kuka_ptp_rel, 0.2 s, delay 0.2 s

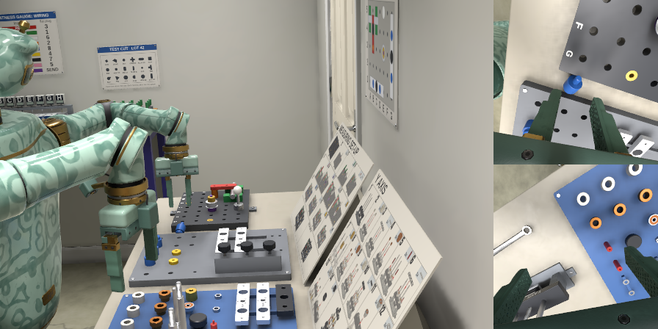R joints 124 53 -100 114 144 -114 107, 447 -238 167, -1 0 -100, 17 99 0, 110. L joints 106 89 -95 128 128 -102 -7, 366 369 71, 2 -14 -99, 97 22 -1, 35. Torso joints 272. Base. Camera 785 -1147 599, -15 95 -27, 99 14 -6

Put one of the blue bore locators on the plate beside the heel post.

R: PTP_REL {A1 0.03, A2 0.01, A3 0.00, A4 0.05, A5 0.01, A6 0.00, A7 0.04}
L: PTP_REL {A1 -0.68, A2 -0.61, A3 0.47, A4 -0.93, A5 1.56, A6 -0.62, A7 -8.29}
